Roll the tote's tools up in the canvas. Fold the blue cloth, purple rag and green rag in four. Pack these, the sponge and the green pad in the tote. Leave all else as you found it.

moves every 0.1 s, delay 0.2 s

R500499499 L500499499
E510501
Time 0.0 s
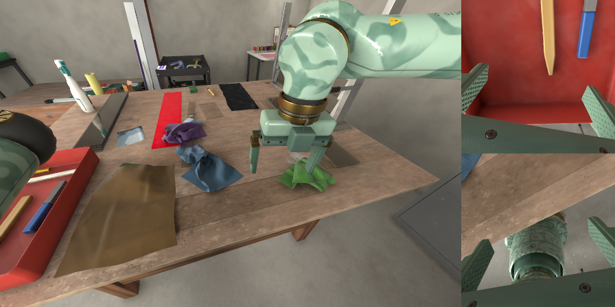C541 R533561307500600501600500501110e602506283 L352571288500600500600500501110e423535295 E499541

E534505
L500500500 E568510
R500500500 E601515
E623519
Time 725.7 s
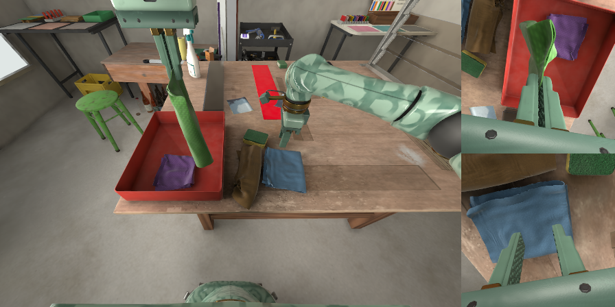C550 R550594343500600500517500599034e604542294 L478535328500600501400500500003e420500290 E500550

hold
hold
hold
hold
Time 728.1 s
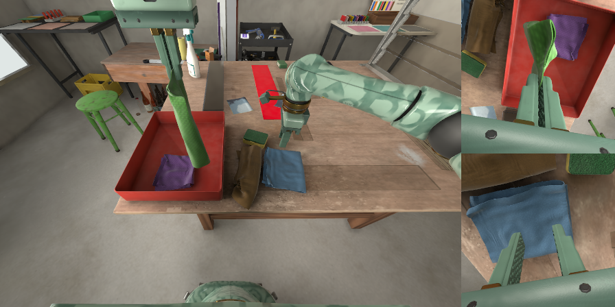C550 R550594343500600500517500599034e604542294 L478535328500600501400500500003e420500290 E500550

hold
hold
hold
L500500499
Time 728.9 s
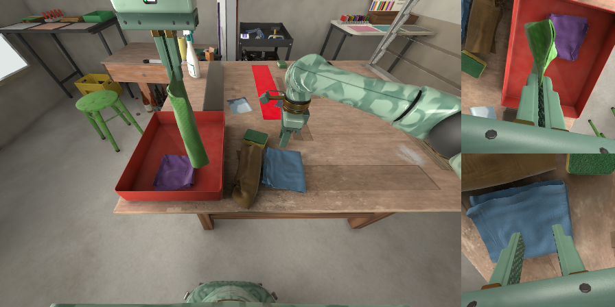C550 R550594343500600500517500599034e604542294 L478536328500600501400500500003e420500290 E500550

L499518500
L498518500
L498518499
L498518499
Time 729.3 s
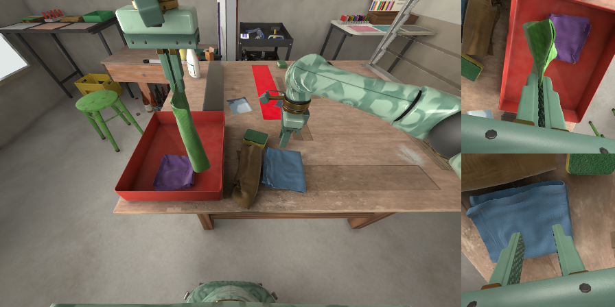C550 R550594343500600500517500599034e604542294 L477543328500600500400500500003e418504292 E500550

L498517499
L498517499499500500500
L495516499
L492516500500500499500
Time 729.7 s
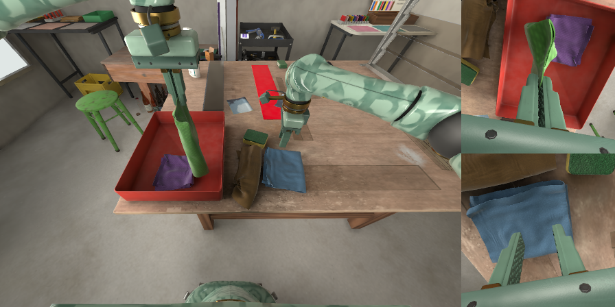C550 R550594343500600500517500599034e604542294 L476551328500600500400500500003e415511293 E500550

L489513500500500497500
L487511499500500497500
L485509499500500497500
L485509499500500497500
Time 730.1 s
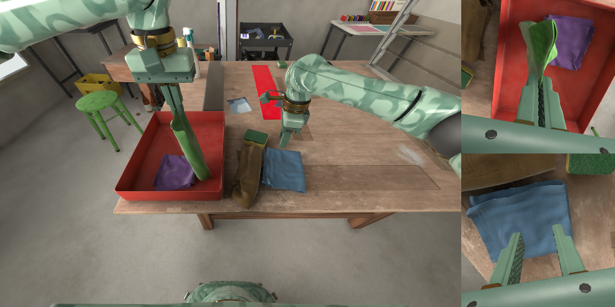C550 R550594343500600500517500599034e604542294 L473557328502600500400502500003e412515293 E500550

L484509500500500497500
L485509499500500498500
L485509499500500498500
L485510499500500498500
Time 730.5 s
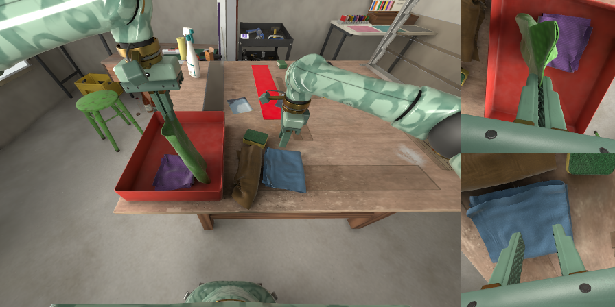C550 R550594343500600500517500599034e604542294 L466561328507600500400507500003e403521290 E500550

L485510500500500498500
L485510500500500498500
L486510499
L485510499500500498500
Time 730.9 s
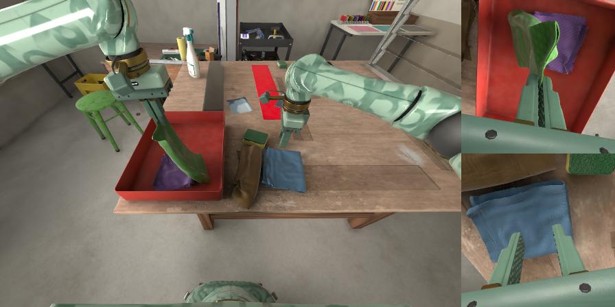C550 R550594343500600500517500599034e604542294 L460566328510600500400510500003e398525287 E500550

L485510500
L485510500500500498500
L486510499500500498500
L486510499
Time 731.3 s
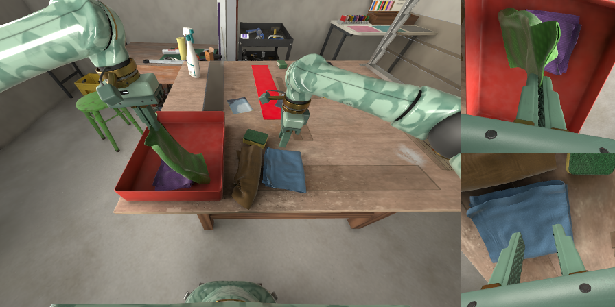C550 R550594343500600500517500599034e604542294 L453570328512599500401512500003e393530283 E500550

L486512499
L486512500500500501500
L486513499500500502500
L486512500
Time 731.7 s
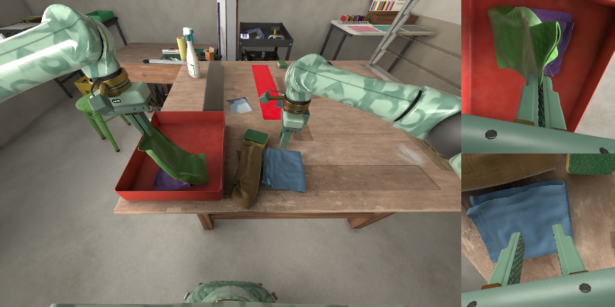C550 R550594343500600500517500599034e604542294 L448575328513599500401513500003e390533280 E500550

L487513499500500502500
L487513500
L487513500501500502500
L487512499501500502500
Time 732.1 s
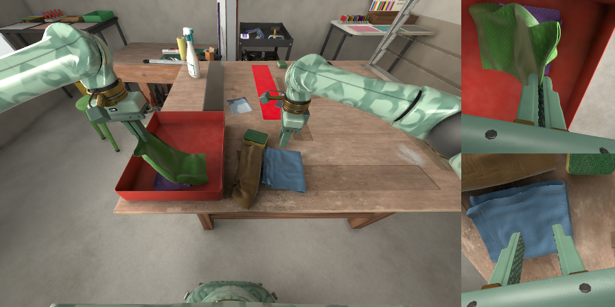C550 R550594343500600500517500599034e604542294 L442581328510599499401510500003e387536277 E500550

L487512499500500502500
L487512499500500502500
L489510500
L492508499500500501500
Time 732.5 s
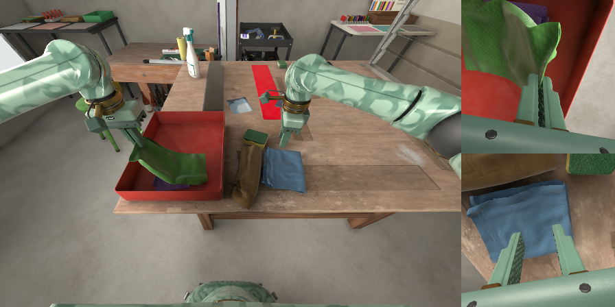C550 R550594343500600500517500599034e604542294 L437586328508600500400508500003e385538275 E500550

hold
hold
hold
hold
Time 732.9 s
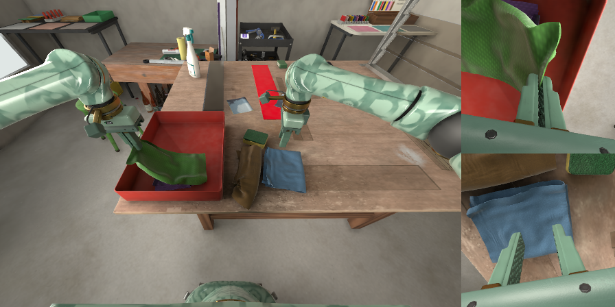C550 R550594343500600500517500599034e604542294 L434588328507600500400507500003e384540274 E500550

L500499500
L499497500
L498494500
L496491500
L495488500
L494487500
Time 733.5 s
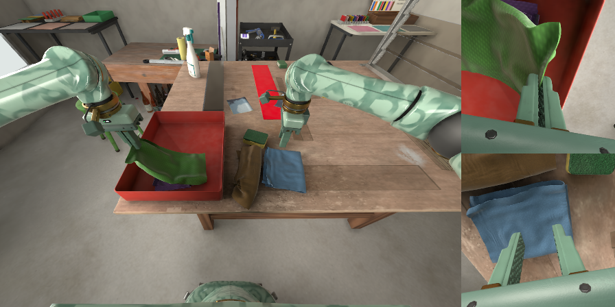C550 R550594343500600500517500599034e604542294 L434587328507600500400507500003e384539274 E500550

L493488499
L491491499
L489493500
L487497500
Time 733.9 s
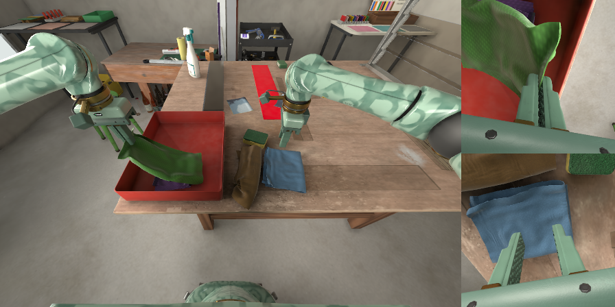C550 R550594343500600500517500599034e604542294 L431582328507600500400507500003e383537272 E500550

L487500499
L491505499500500502500
L496508500500500503500
L502511500500500504500
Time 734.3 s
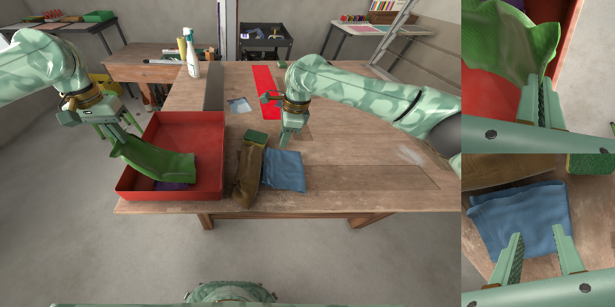C550 R550594343500600500517500599034e604542294 L426582328507600500400507500003e381537271 E500550

L505511499500500504500
L505509499501500503500
L504506499501500502500
L502503500500500501500
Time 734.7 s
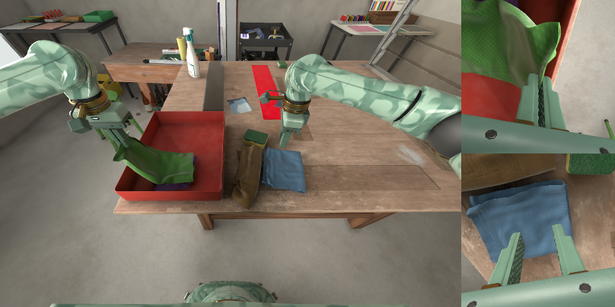C550 R550594343500600500517500599034e604542294 L427586328501600500400501500003e382538272 E500550

hold
hold
hold
L501495499501500500500
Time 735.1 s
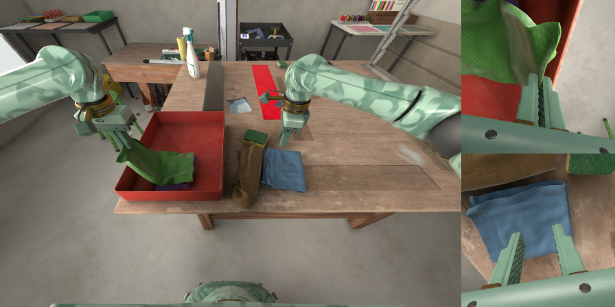C550 R550594343500600500517500599034e604542294 L428587329500600500400500500003e383539272 E500550

L503490499
L506484499502500500500
L508481499503501501500
L509479499503500501500
L509479499502500500500
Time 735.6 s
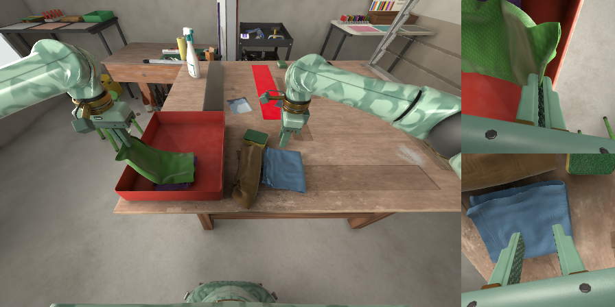C550 R550594343500600500517500599034e604542294 L429584328500600501400500500003e383537273 E500550

L509479499502500500500
L511480499503500500500
L512481499504500500500
L514482499503501500500
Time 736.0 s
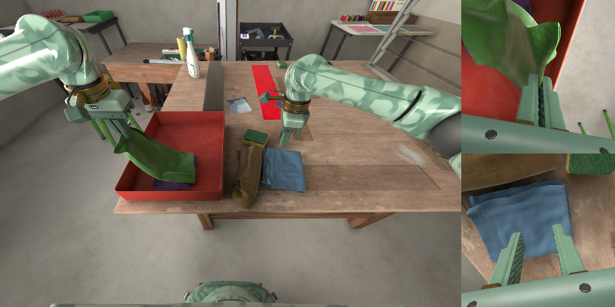C550 R550594343500600500517500599034e604542294 L433574328500600506400500500003e384532274 E500550

L515482499503500500500
L516483499503500500500
L516484499504500500500
L516484499504500500500
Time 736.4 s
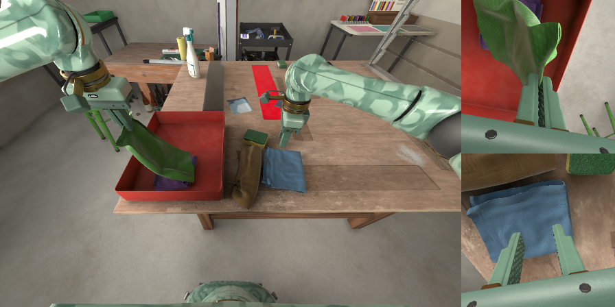C550 R550594343500600500517500599034e604542294 L438568328500599510400500500003e386529276 E500550

L516484499503500500500
L516483499503501500500
L516483499503501500500
L515483499504500499500
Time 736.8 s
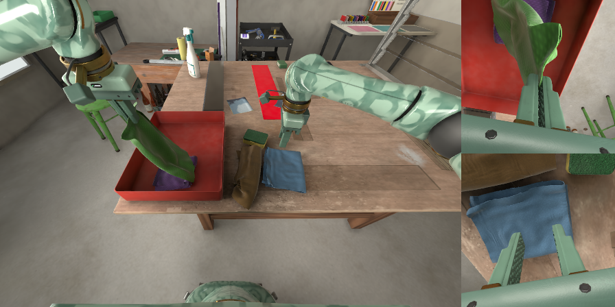C550 R550594343500600500517500599034e604542294 L446561328499599515400499500003e390524279 E500550

L514483500504500499500
L512481500504500500500
L510479499504500500500
L508479499504500500500
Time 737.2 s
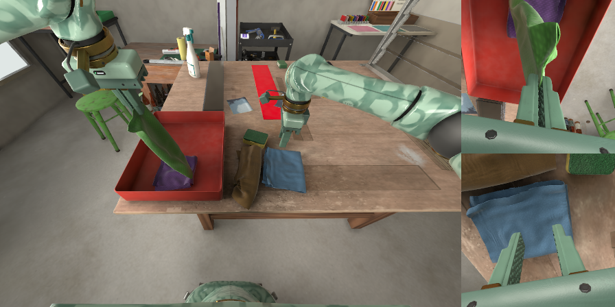C550 R550594343500600500517500599034e604542294 L452554328500598521400500500003e393519281 E500550

L506483499503500500500
L504487499502500500500
L502493499
hold
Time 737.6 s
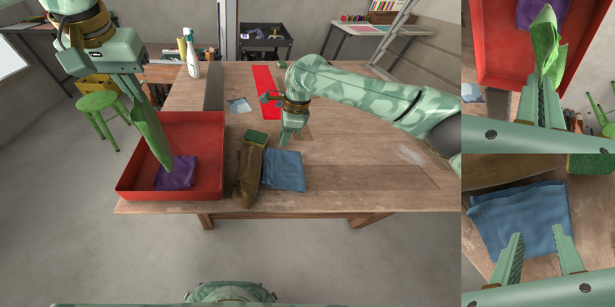C550 R550594343500600500517500599034e604542294 L455547328500597525400500500003e395516282 E500550

L500499500
hold
hold
hold
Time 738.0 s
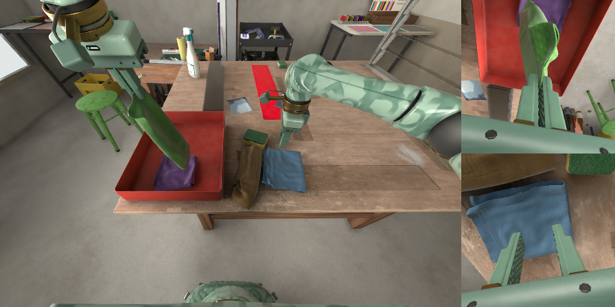C550 R550594343500600500517500599034e604542294 L455545328500597526400500500003e395515282 E500550

hold
hold
hold
hold
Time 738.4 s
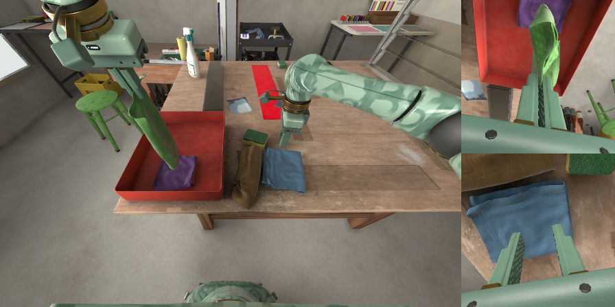C550 R550594343500600500517500599034e604542294 L455545328500597526400500500003e395515282 E500550

hold
hold
hold
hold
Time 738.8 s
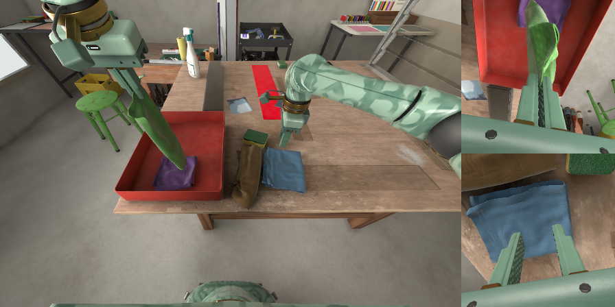C550 R550594343500600500517500599034e604542294 L455545328500597526400500500003e395515282 E500550

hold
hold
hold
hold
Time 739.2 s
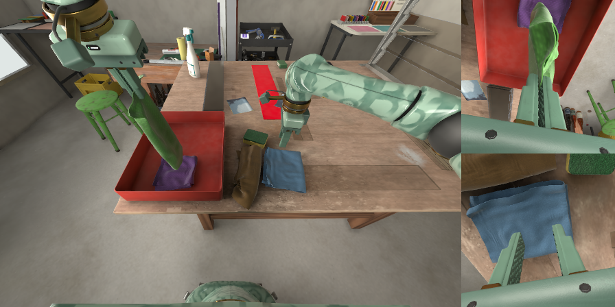C550 R550594343500600500517500599034e604542294 L455545328500597526400500500003e395515282 E500550

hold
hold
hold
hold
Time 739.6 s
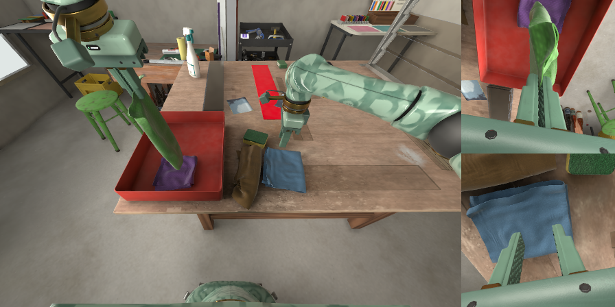C550 R550594343500600500517500599034e604542294 L455545328500597526400500500003e395515282 E500550

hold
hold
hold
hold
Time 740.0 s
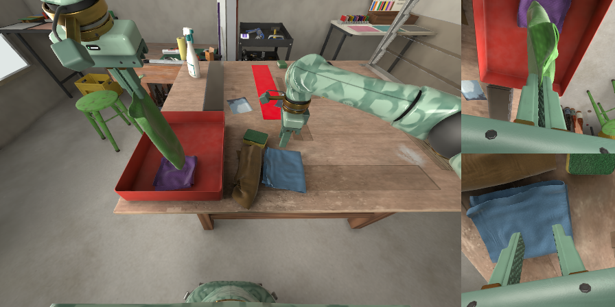C550 R550594343500600500517500599034e604542294 L455545328500597526400500500003e395515282 E500550

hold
L499500499
L496500499499500500500
L492500499498500500500
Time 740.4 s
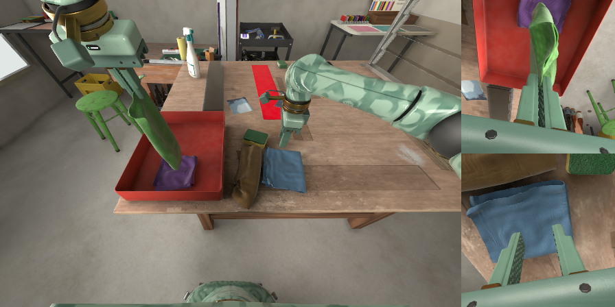C550 R550594343500600500517500599034e604542294 L455545328500597526400500500003e395515281 E500550

L487501499496500500500
L483502499495500500500
L481503499494500501500
L480503499494499501500
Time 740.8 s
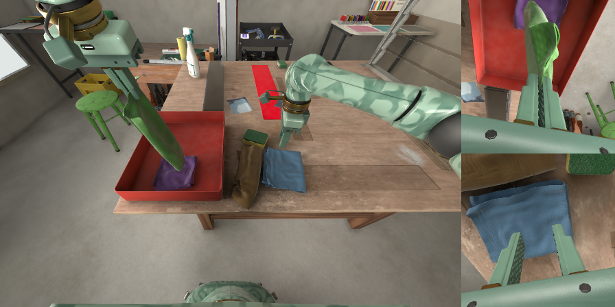C550 R550594343500600500517500599034e604542294 L452545328500597523400500500003e393515280 E500550

L481502499494500500500
L481502499494500500500
L481503498494500500500
L482504499494500501500
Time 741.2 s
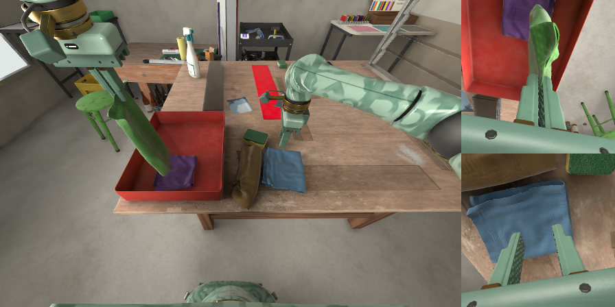C550 R550594343500600500517500599034e604542294 L444547328500599515400500500003e391516278 E500550

L487508499494500501500
L493513499494500500500
L501515499495500501500
L508514499496500502500
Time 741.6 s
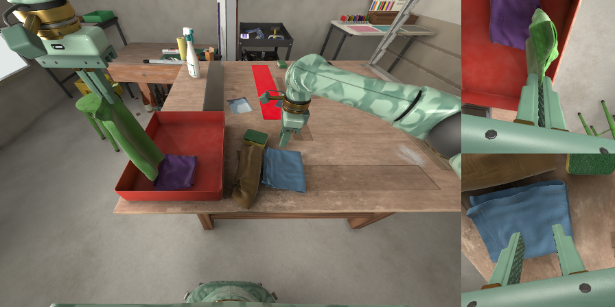C550 R550594343500600500517500599034e604542294 L437549328500600506400500500003e389517276 E500550

L513512499498500503500
L516510500500500503500
L516509500501500503500
L516509499500500503500
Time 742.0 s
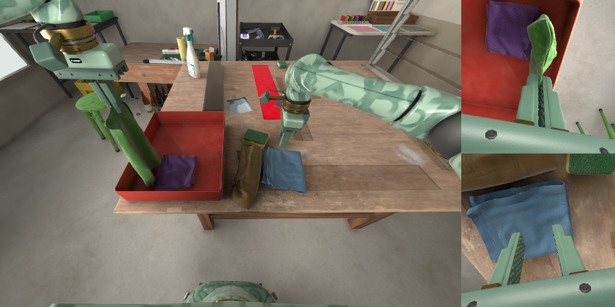C550 R550594343500600500517500599034e604542294 L440555327497600500400497500003e392519280 E500550

L515510499
L516510499500500502500
L516510499501500502500
L515510499501500502500
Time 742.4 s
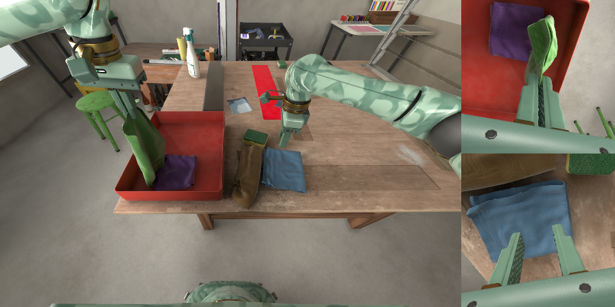C550 R550594343500600500517500599034e603542294 L446559328493600500400493500003e395519283 E500550

L515510499500500502500
L515510500
L516510500500500502500
L515510500
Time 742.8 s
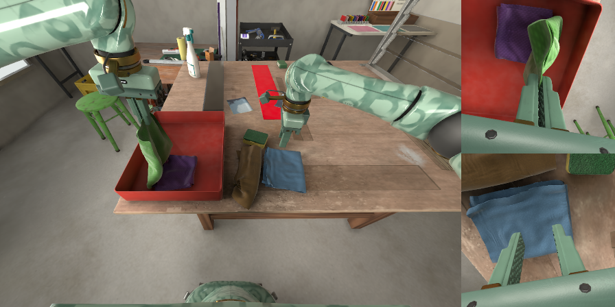C550 R550594343500600500517500599034e604542294 L452564328490600500400490500003e399520287 E500550

L515510499500500502500
L515511499
L515511499
L514512499
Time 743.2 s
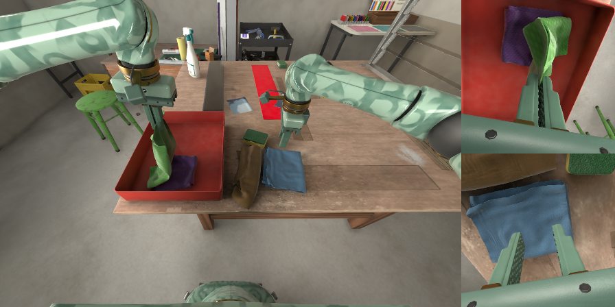C550 R550594343500600500517500599034e604542294 L459568328488599500401488499003e404521290 E500550

L514513499
L514513500501500499500
L513514500501500498500
L513514499500500497500
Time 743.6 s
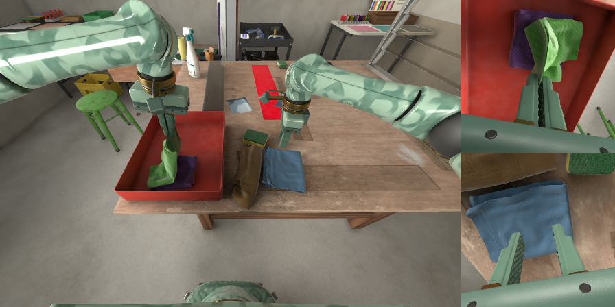C550 R550594343500600500517500599034e604542294 L465573328487599500401487499003e409524294 E500550

L513514499
L513513499500500498500
L513514499500500498500
L513513500
